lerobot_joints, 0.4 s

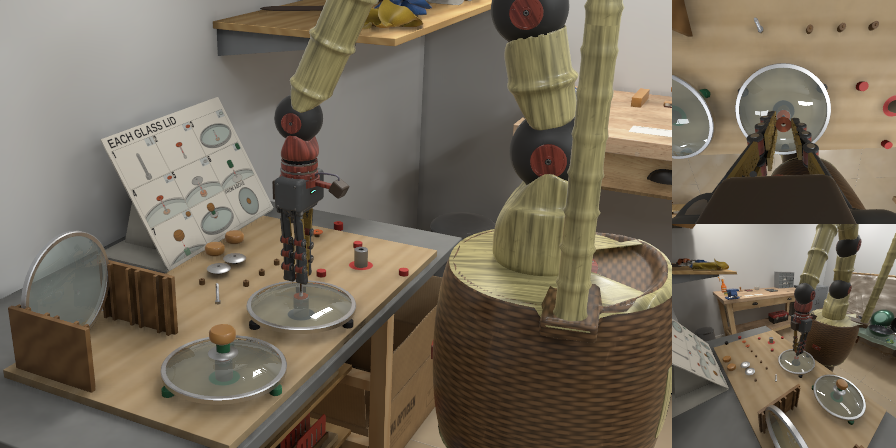R joints -1 13 21 121 0 24 11, 452 7 108, -1 0 -100, -17 -98 0, 23. Torso joints 257. Base. Camera -52 1391 772, 28 -89 -37, -95 -30 1
{"j1.pos": -0.8, "j2.pos": 13.2, "j3.pos": 21.1, "j4.pos": 121.5, "j5.pos": 0.1, "j6.pos": 24.3, "j7.pos": 10.7, "grip.pos": 18, "t1.pos": 256.6, "forward.pos": 0.0, "left.pos": 0.0, "turn_left.pos": 0.0}

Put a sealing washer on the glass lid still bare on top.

{"j1.pos": -0.7, "j2.pos": 13.9, "j3.pos": 21.6, "j4.pos": 121.2, "j5.pos": 0.1, "j6.pos": 23.3, "j7.pos": 10.6, "grip.pos": 13, "t1.pos": 256.6, "forward.pos": 0.0, "left.pos": -0.1, "turn_left.pos": 0.0}
